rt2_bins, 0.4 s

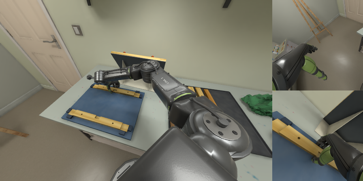R 620 -230 35, -3 -2 -100, 60 -80 0, 48, tips 15 15 125, 22 78 125, 4 78 125, -12 78 122, -28 79 109. L 299 450 421, 0 0 -100, -82 -57 0, 96, tips 15 12 123, 21 -106 124, 4 -106 125, -13 -107 122, -28 -104 102. Base. Head -38 45. Camera 86 -49 552, 55 -44 -71, -62 -78 0

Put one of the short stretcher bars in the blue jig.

0 114 117 153 129 127 142 128 128 130 128 128 127 128 128 127 128 128 128 128 128 128 128 128 128 128 128 128 128 0 128 128 128 128 128 128 128 128 128 128 128 128 128 128 128 128 128 128 128 128
